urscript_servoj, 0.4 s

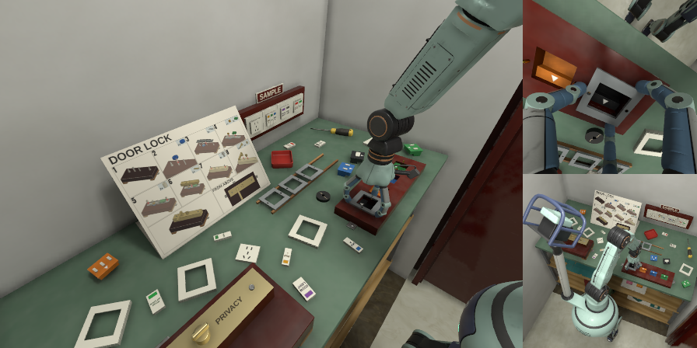R joints 11 23 124 3 26 -109, 375 -78 45, 0 0 -100, -9 100 0, 81, tips 0 -46 147, 43 25 147, -44 25 146. Torso joints 288. Base. Camera 160 465 547, 64 -48 -60, -63 -77 -6
servoj([0.1972, 0.4001, 2.1692, 0.0602, 0.4509, -1.9095])
rq_move(109)
set_thumb([0.000, -0.046, 0.147])
set_index([0.043, 0.025, 0.147])
set_middle([-0.044, 0.025, 0.146])
set_torso([0.288])
set_base([0.000, 0.000, 0.0000])

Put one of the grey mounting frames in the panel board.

servoj([0.1968, 0.4039, 2.1710, 0.0599, 0.4425, -1.9088])
rq_move(95)
set_thumb([0.000, -0.051, 0.147])
set_index([0.048, 0.027, 0.147])
set_middle([-0.047, 0.027, 0.147])
